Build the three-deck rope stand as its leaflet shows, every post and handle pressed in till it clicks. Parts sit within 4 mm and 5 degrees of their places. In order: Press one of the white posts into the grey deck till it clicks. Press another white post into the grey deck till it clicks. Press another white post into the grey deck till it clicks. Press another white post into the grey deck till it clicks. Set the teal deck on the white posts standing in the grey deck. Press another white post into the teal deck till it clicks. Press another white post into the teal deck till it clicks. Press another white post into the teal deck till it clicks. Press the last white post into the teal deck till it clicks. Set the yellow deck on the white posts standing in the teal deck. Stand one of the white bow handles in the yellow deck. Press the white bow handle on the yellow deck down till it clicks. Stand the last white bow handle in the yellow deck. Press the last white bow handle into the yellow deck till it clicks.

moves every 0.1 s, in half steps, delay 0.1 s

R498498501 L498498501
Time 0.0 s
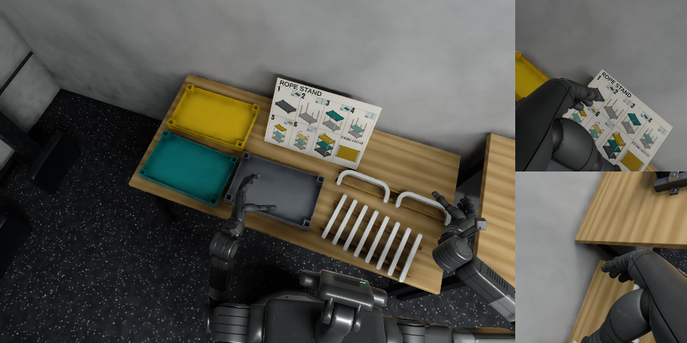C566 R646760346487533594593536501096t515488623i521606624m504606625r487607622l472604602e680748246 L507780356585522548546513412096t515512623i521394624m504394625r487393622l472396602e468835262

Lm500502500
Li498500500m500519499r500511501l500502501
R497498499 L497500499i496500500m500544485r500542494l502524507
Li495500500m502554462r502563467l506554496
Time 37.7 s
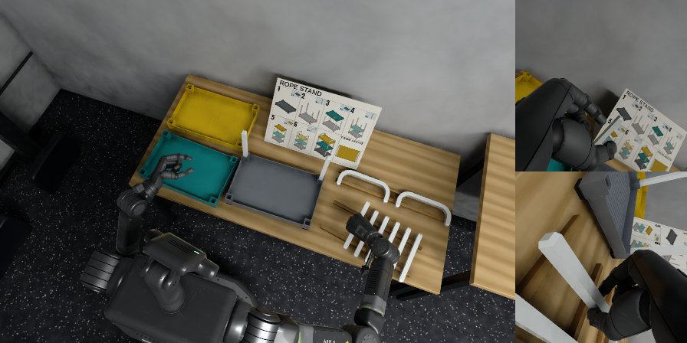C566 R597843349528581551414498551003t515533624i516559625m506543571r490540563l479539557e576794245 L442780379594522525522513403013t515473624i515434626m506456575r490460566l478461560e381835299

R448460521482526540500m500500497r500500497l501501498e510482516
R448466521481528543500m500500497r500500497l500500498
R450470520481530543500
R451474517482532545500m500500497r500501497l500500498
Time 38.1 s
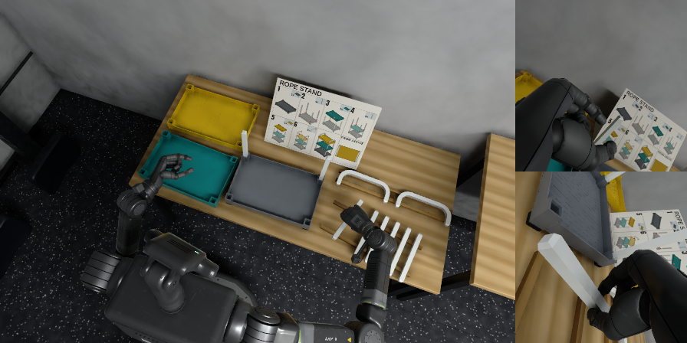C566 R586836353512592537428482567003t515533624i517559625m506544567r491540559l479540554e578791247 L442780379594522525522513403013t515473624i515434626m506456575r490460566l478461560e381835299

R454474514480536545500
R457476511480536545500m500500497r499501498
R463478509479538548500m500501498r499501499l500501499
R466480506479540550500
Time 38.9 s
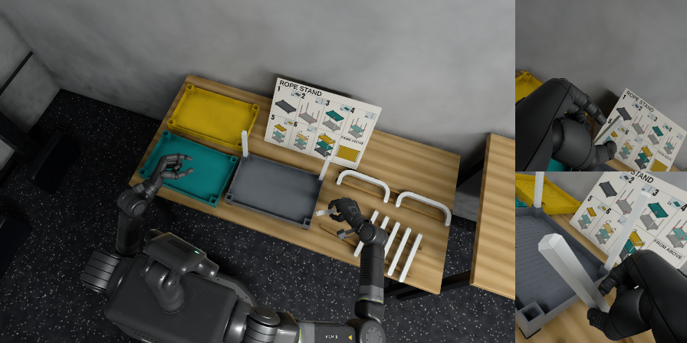C566 R569827356461591517489477597004t515533624i517559625m506545563r490542556l478541551e579789249 L442780379594522525522513403013t515473624i515434626m506456575r490460566l478461560e381836299

R450452486486536550500
R445446481486532550500
R446452479488528549500e510458462
R450464479488526545500e508460468
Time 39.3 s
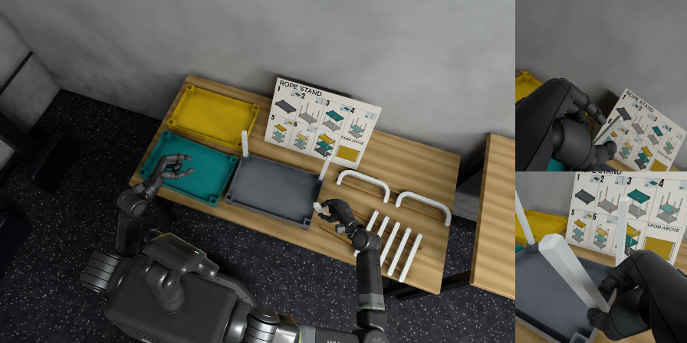C566 R558817353436574521519489598004t515533624i517559625m506545563r490543556l478542551e580784242 L442780379594522525522513403013t515473624i515434626m506456575r490460566l478461560e381836299

R463486486491518533500t502510497
R476502492495510521500
R488510496
R495508498499502503500
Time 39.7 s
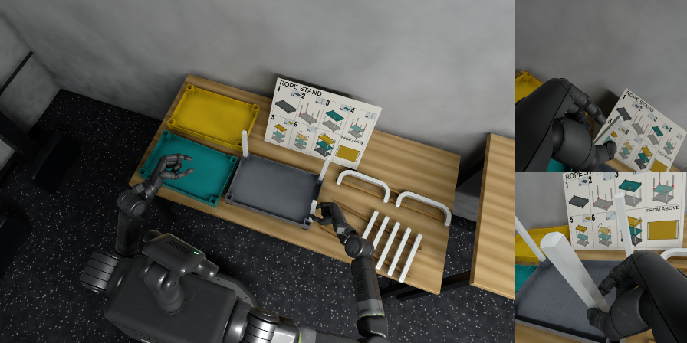C566 R551814350425561525531500595004t516533624i517559625m506545563r490543556l478542551e581779237 L442780379594522525522513403013t515473624i515434626m506456575r490460566l478461560e381835299

hold
R497500499500500500500
hold
R498498501
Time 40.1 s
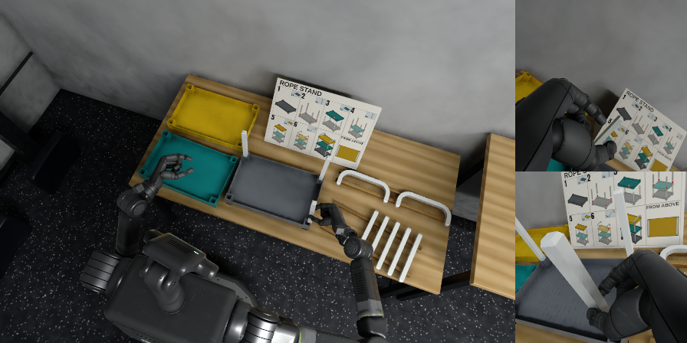C566 R550815350424560525532500595004t516533624i517559625m506545563r490543556l478542551e581779237 L442780379594522525522513403013t515473624i515434626m506456575r490460566l478461560e381835299

hold
R498500501
R497504499501502502500
R497508499502502506500
R499512496503504508500
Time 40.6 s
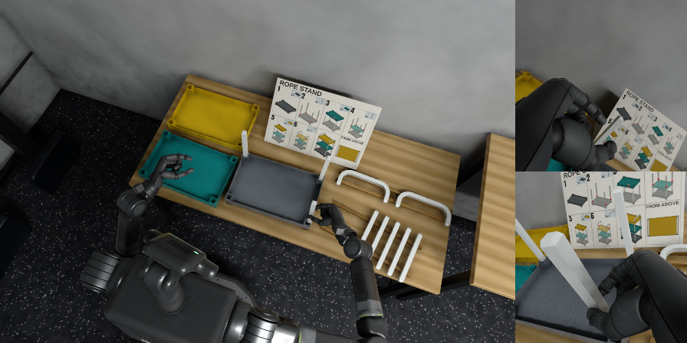C566 R550816350424559526532500595004t516533624i517559625m506545563r490543556l478542551e581780237 L442780379594522525522513403013t515473624i515434626m506456575r490460566l478461560e381835299

R499516498503504508500
R497520499
R497520499
R497524499500500500500
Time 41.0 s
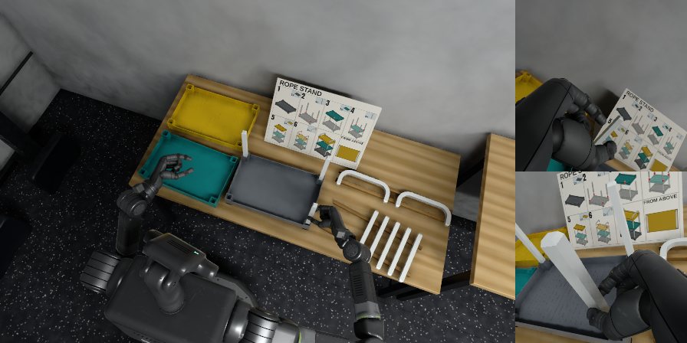C566 R550820350422556528534500594004t516533624i517559625m506545563r490543556l478542551e579783236 L442780379594522525522513403013t515473624i515434626m506456575r490460566l478461560e381835299

R498524501
R498522501
R500514500
R497504499
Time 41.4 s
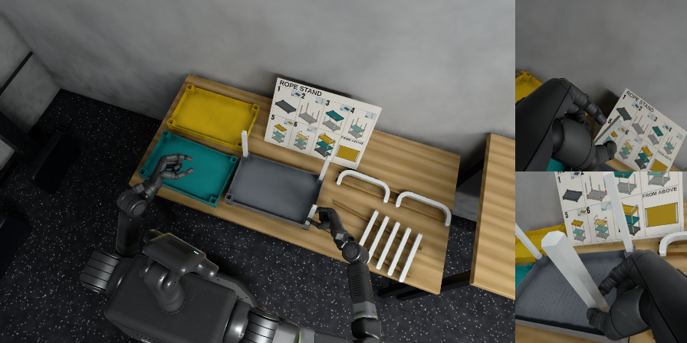C566 R550825350422556528534500594004t516533624i517559625m506545563r490543556l478542551e578787236 L442780379594522525522513403013t515473624i515434626m506456575r490460566l478461560e381835299

hold
hold
hold
R497510497498500501500t502520493i502481492m500499501r500500501l500500501
R497522492496500501500t504532485i505469484m500499502
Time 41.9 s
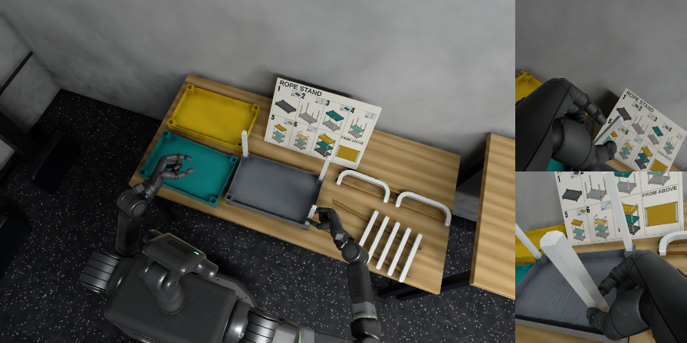C566 R550825350422556528534500594004t517533624i517559625m506545563r490543556l478542551e578787236 L442780379594522525522513403013t515473624i515434626m506456575r490460566l478461560e381835299

R496532489494500500500t505538481i508465480m500500501
R495542487491500499500
R493542487t502537481i507464479m500500499r500500499
R494536489492498501500m500500499l501500499
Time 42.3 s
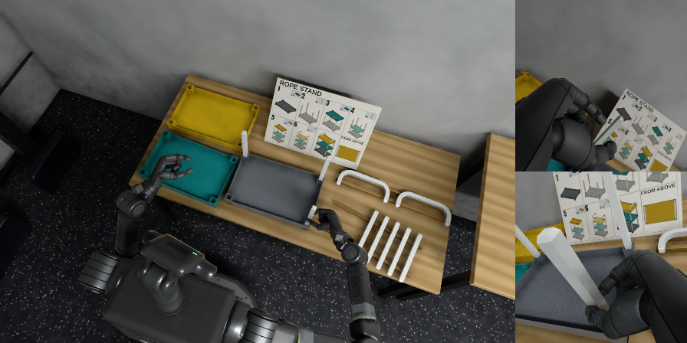C566 R550827349422555528535501594001t521536623i516560625m506545564r490543557l478542552e577788236 L442780379594522525522513403013t515473624i515434626m506456575r490460566l478461560e381835299

R494522496496498499500
R496508501497498499500
R496506501
R496508501498500501500
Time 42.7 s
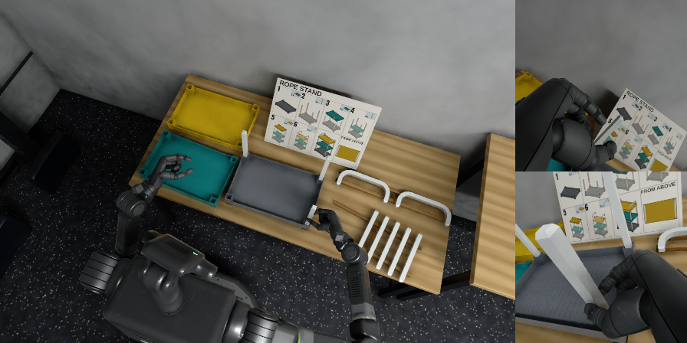C566 R550827349422555528534501594001t521536623i516560625m506545563r490543556l478542551e577788236 L442780379594522525522513403013t515473624i515434626m506456575r490460566l478461560e381835299

hold
hold
R497510499497500499500
R498506501t499519493i503479492
